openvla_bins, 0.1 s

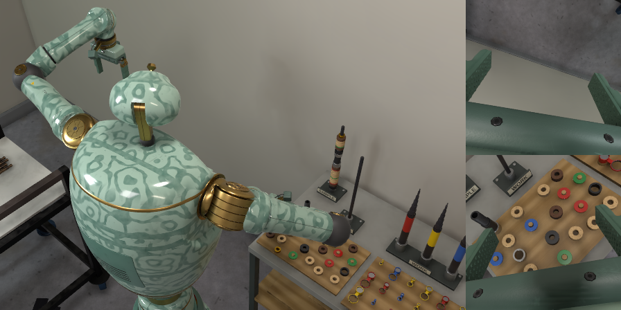R 210 211 1724, 76 34 56, 23 66 -71, 110. L -411 -276 1821, 1 72 69, -84 -37 40, 110. Base. Camera 1536, -1 -72 -69

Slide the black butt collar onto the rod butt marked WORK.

131 134 135 129 128 127 162 128 128 128 128 128 128 255 128 128 128
